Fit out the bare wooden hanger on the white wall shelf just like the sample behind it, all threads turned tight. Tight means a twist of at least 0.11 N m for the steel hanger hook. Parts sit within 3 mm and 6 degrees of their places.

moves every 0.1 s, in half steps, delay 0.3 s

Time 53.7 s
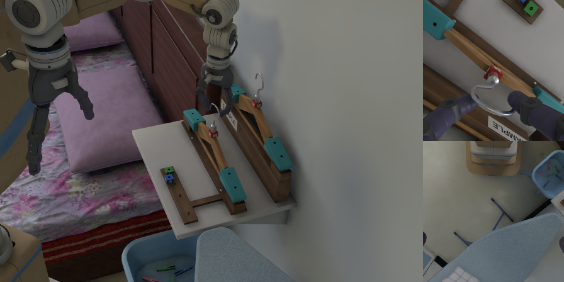C541 R450642410500600500539500592126t500426646i500574647e400574377 L515724540499600500418499557027t500522646i500479646e467634550

L496496499500618500500t500500499
L496496499500622500500
L497496497500620500500i500500501
L496496499500618500500e506490496
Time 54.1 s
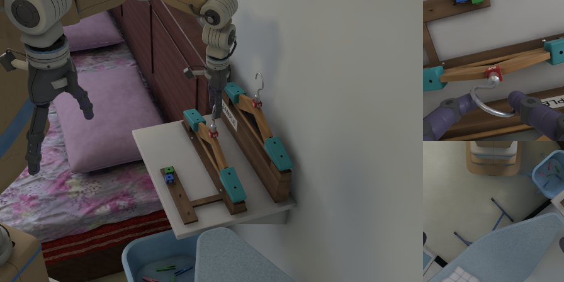C541 R449642410500600500539500592126t500426646i500574647e400574377 L515724540500600500492500600027t500522646i500478646e466634550

L496496499500622500500
L497496497501620498500
L496496499501620498500i500500499
L496496499500602500500
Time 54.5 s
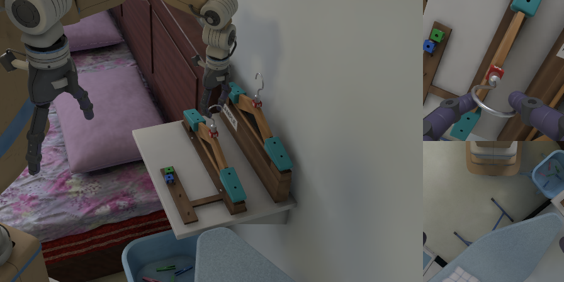C541 R450642410500600500539500592126t500426646i500574647e400574377 L515724540500600500573500569028t500523646i500478647e466633550

L497494497500520500500t500500501
L497490497500434500500
L496488501500392500500
L496486501500384500500
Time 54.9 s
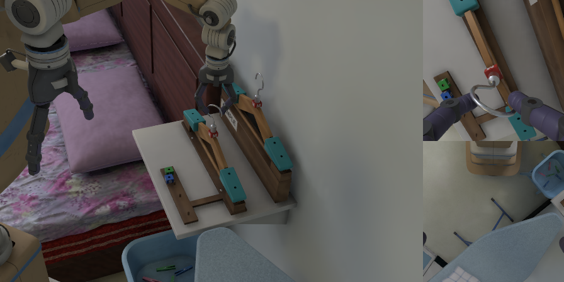C541 R449642410500600500539500592126t500426646i500574647e400574377 L515724540500600500600500491028t500522645i500478647e467632550

L496482499500382500500
L496480499500382500500e501496496
L496480499500382500500e503496499
L496480499500380500500e503496492
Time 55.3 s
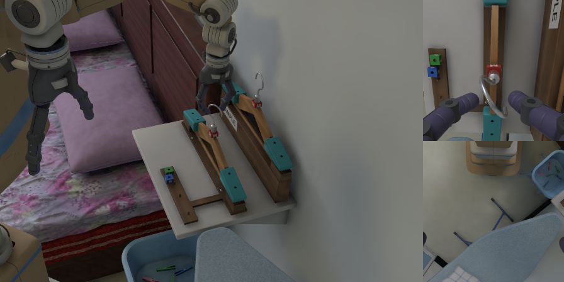C541 R450642410500600500539500592126t500426646i500574647e400574377 L515723540500600500585500552028t500522646i500478646e466633551

L494484498502384501500
L497486497500384500500
L496492499500384500500
L496494499500382500500e504498493
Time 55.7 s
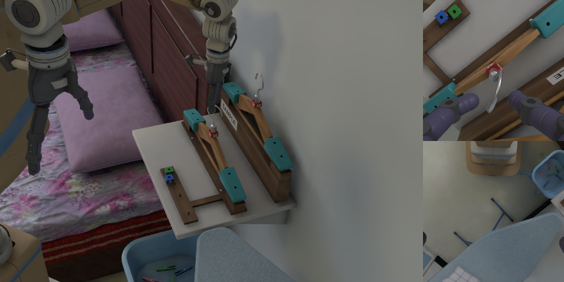C541 R450642410500600500539500592126t500426646i500574647e400574377 L515719540500600500513500599028t500522646i500478646e466632551

L496496499500384500500
L496500499500382500500
L494518498500382500500
L496532499500398500500
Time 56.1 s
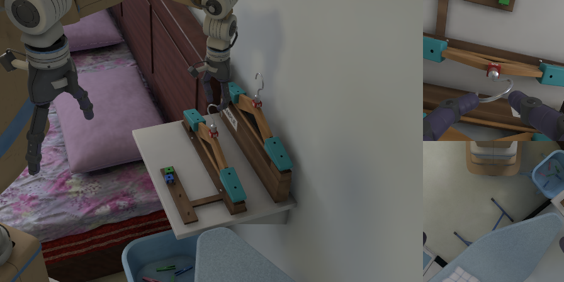C541 R450642410500600500539500592126t500426646i500574647e400574377 L515718540500600500433500574028t500522646i500478646e466632551

L496528499500480500500e507506492
L496514499498570499500e506496494
L496504499499612497500
L496498499501620498500
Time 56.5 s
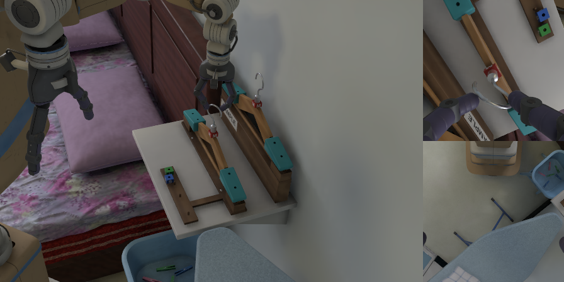C541 R449642410500600500539500592126t500426646i500574647e400574377 L515722540499600500400499500028t500522646i500478646e466635550

L496496499500622500500
L497496497500622500500t500500499
L497496497500622500500
L496496499500620500500
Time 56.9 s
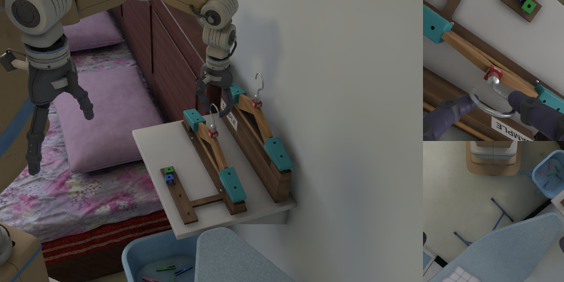C541 R450642410500600500539500592126t500426646i500574647e400574377 L515724540500600500421500562028t500522646i500478646e466634550

L496496499500620500500i500500501
L494496498500622500500i500501500
L494496498500620500500t500496499i500506498e503490497
L496496499500618500500t500492498i500511496
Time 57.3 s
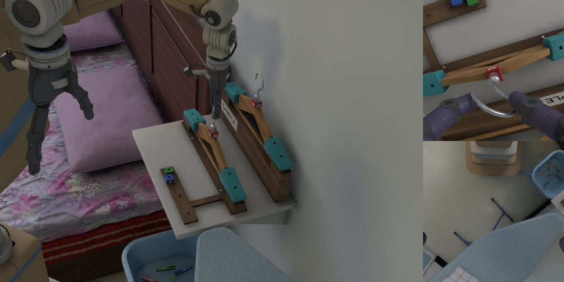C541 R450642410500600500539500592126t500426646i500574647e400574377 L515724540500600500510500599028t500523646i500478646e467633550

L498494499501622498500t500493498i500509497
L496496499500612500500t500497499i500504499
L496496499500568500500t500501500i500499501
Lt500503501i500496502
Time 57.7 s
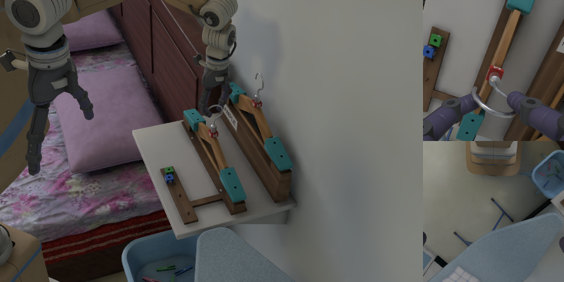C541 R449642410500600500539500592126t500426646i500574647e400574377 L515724540500600500578500563021t500520645i500482645e467632550

L496496499500504500500i500496502
Lt500503501i500496501
Li500497501
L496496499501492498500t500502501i500497501
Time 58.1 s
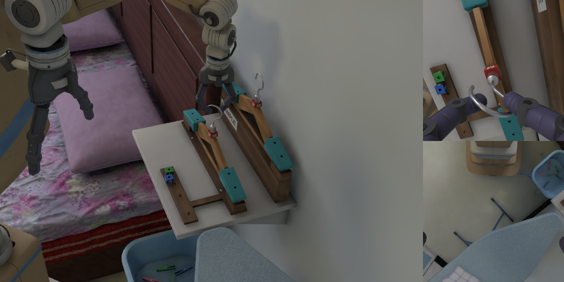C541 R450642410500600500539500592126t500426646i500574647e400574377 L515724540500600500599500514016t500518644i500486645e467631550

L496494499501454498500t500503501i500496501
L496492499500412500500
L496488499500392500500
L496484499500386500500
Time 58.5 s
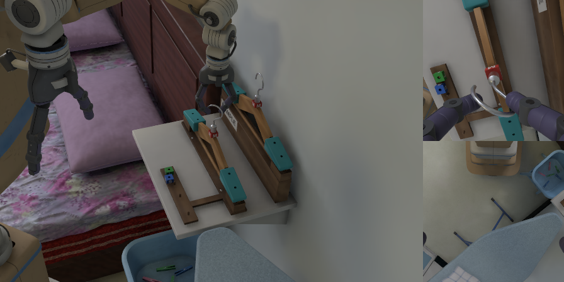C541 R450642410500600500539500592126t500426646i500574647e400574377 L515724540500600500599500516022t500520645i500482646e467631550

L496482499500388500500
L496480499500390500500
L496480499500388500500
L496480499500388500500
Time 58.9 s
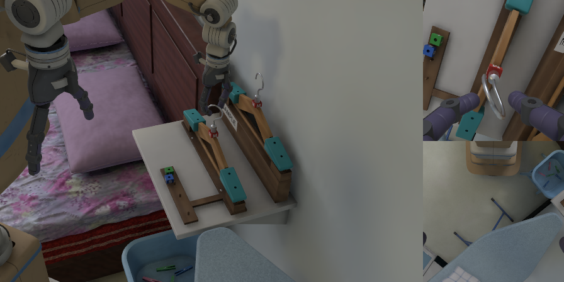C541 R450642410500600500539500592126t500426646i500574647e400574377 L515722540500600500562500578027t500523646i500479647e466633550

L496482499500388500500
L496486499500386500500e503498497
L496492499500388500500e504490495
L497494497500388500500e506494496
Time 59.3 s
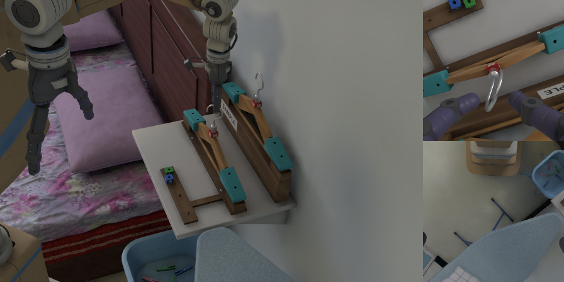C541 R450642410500600500539500592126t500426646i500574647e400574377 L515719540500600500484500599028t500523646i500479647e466633551

L497496497500388500500
L496502499500386500500
L496518499500386500500
L496532499500402500500
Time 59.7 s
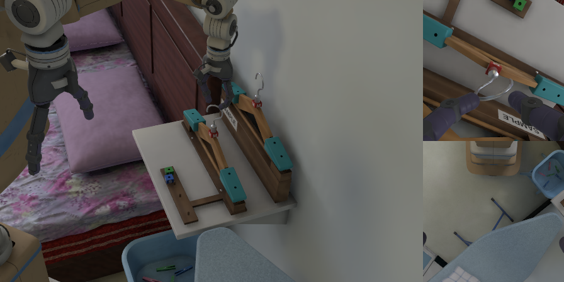C541 R450642410500600500539500592126t500426646i500574647e400574377 L515717540500600500416500554028t500523646i500479647e466632551

L496526499501486498500
L496514499501572498500e503496497
L494504498500612500500
L497498497498620499500
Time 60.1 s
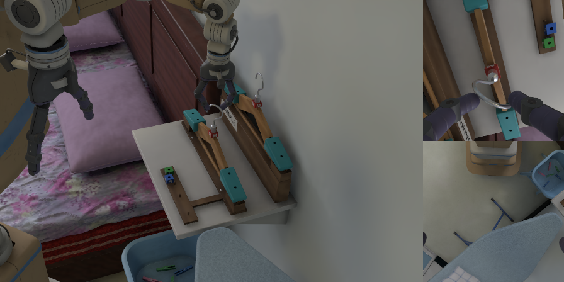C541 R450642410500600500539500592126t500426646i500574647e400574377 L515723540499600500403499475028t500523646i500479647e466635550

L496496499500622500500
L496496499500620500500
L496496499500618500500t500499500
L496496499500618500500
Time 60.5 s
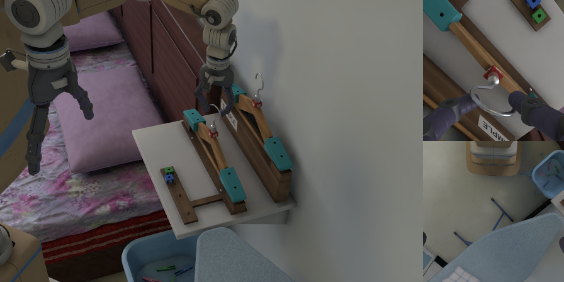C541 R449642410500600500539500592126t500426646i500574647e400574377 L515724540500600500410500543028t500523646i500479647e467634550

L496496499500622500500
L497496497500622500500
L497496497500622500500e506490496
L496496499500620500500
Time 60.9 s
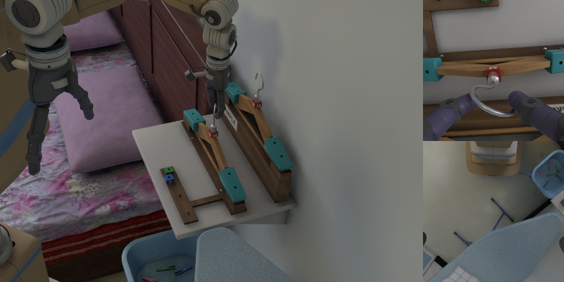C541 R450642410500600500539500592126t500426646i500574647e400574377 L515724540500600500477500597028t500522646i500478647e467634550

L496496499501622498500
L496496499500620500500
L496496499500618500500
L497496497500620500500
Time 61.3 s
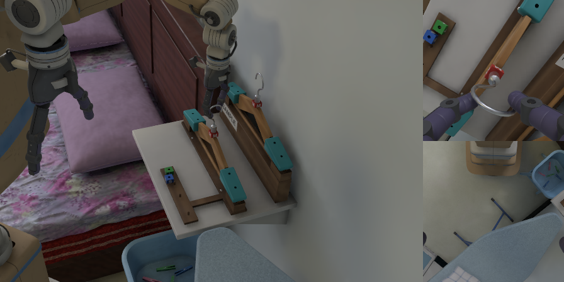C541 R449642410500600500539500592126t500426646i500574647e400574377 L515724540500600500562500578028t500522646i500478647e467632550

L496496499500622500500
L496496499500618500500e502506501
L496496499500618500500
L496496499500620500500
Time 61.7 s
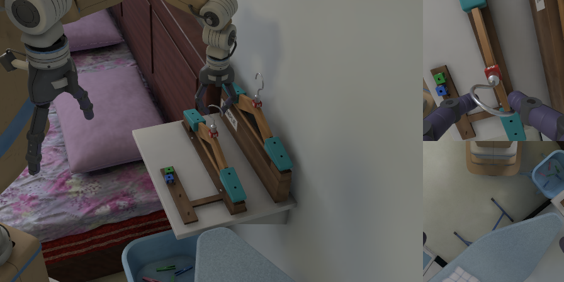C541 R450642410500600500539500592126t500426646i500574647e400574377 L515724540500600500600500500027t500522646i500478647e467631550

L496496499498620499500
L496496499498604499500
L496494499501522498500t500501500
L496490499501434498500
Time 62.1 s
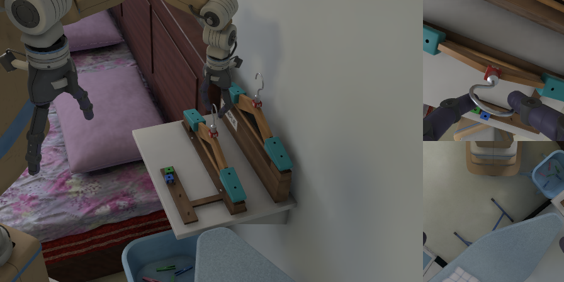C541 R449642410500600500539500592126t500426646i500574647e399575377 L515724540500600500563500422027t500522646i500478647e467632549

L494488500500392500500
L494486498500384500500
L497482497500382500500
L496480499500382500500t500499500
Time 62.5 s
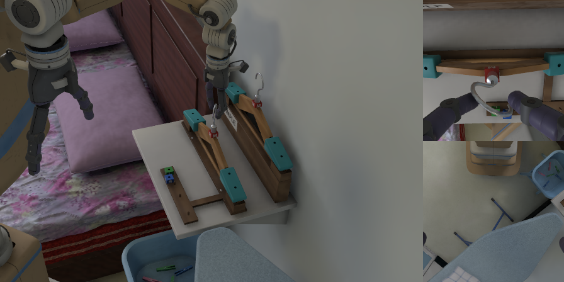C541 R450642410500600500539500592126t500426646i500574647e399575377 L515724540501600500548500412028t500523646i500478647e466632550

L496480499500382500500e503496497
L496482499500382500500e504492493
L496484499500382500500
L496486499500384500500
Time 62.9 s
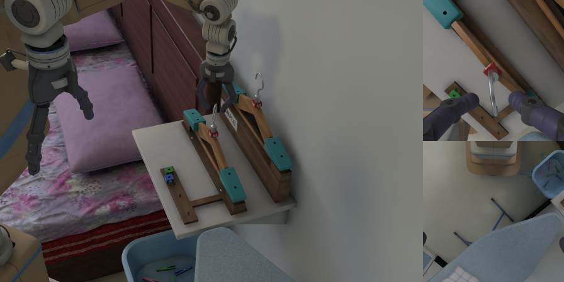C541 R450642410500600500539500592126t500426646i500574647e399575377 L515721540501600500598499480028t500523646i500478647e465633551

L496490499500382500500
L496494499499384502500
L497496497500384500500e506500496
L497502497500384500500
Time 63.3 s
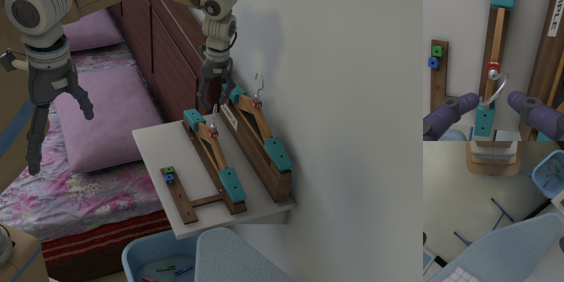C541 R450642410500600500539500592126t500426646i500574647e400574377 L515718540501600500578499563027t500522646i500478647e465632551

L496522499500382500500
L496540499500390500500
L496530499500432500500
L496508499500474500500
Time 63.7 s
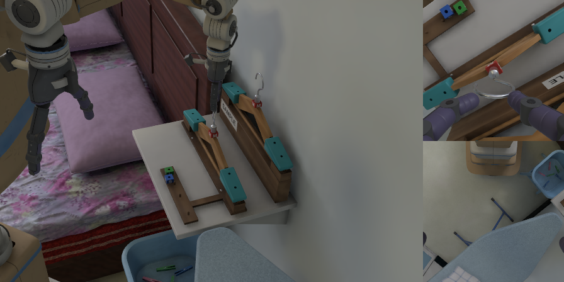C541 R450642410500600500539500592126t500426646i500574647e400574377 L515718540500600500502500600027t500522646i500478647e466633551

hold
hold
L496496499501550498500e501492498
L496496499501600498500
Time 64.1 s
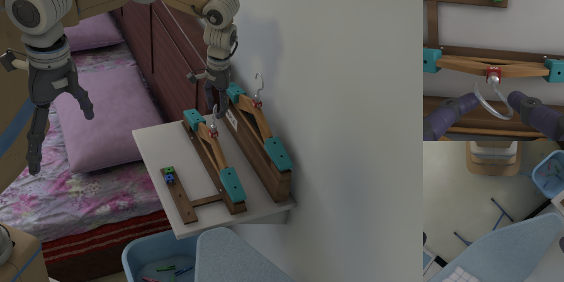C541 R450642410500600500539500592126t500426646i500574647e400574377 L515724540499600500451499587027t500522646i500478647e467635550

L496496499500620500500
L496496499500620500500
L499496497500620500500
L499496497500620500500e506490494
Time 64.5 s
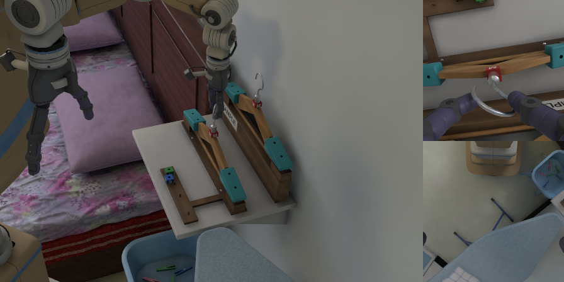C541 R449642410500600500539500592126t500426646i500574647e400574377 L515724540500600501485499599027t500522646i500478647e466634550

L497496497500620500500
L497496497500622500500t500501500
L496496499500620500500
L496496499500622500500
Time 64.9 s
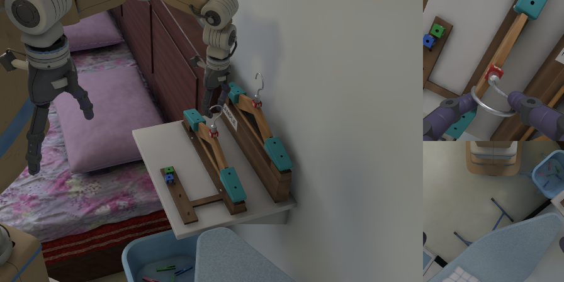C541 R450642410500600500539500592126t500426646i500574647e400574377 L515724540500600500567500574027t500522646i500478647e467633550

L496496499500620500500
L496496501500620500500t500499500
L496496501500620500500
L496496499500604500500
